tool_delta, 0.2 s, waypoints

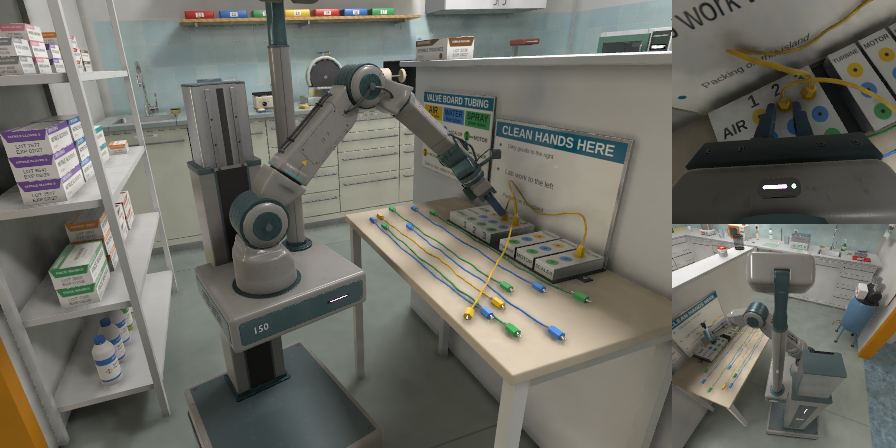R 455 422 1104, 64 77 -5, -7 -1 -100, 24. Base. Camera 1193, -2 37 93, 100 5 0

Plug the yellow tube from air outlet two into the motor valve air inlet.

R493501459503493496500 B500500500
